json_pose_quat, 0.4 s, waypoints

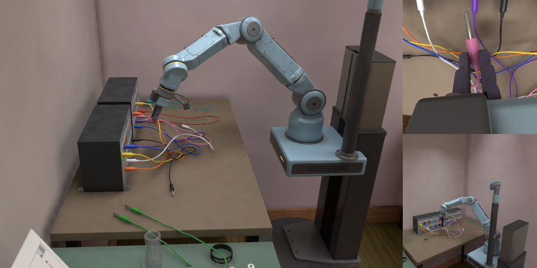R 696 191 168, 40 9 -91, 22 -98 0, 12. Base. Camera 621 1566 748, -6 -90 -43, -100 6 1
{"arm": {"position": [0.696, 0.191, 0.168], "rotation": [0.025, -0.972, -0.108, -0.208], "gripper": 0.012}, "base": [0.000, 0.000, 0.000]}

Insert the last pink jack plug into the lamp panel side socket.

{"arm": {"position": [0.717, 0.174, 0.154], "rotation": [0.001, -0.978, -0.002, -0.208], "gripper": 0.000}}
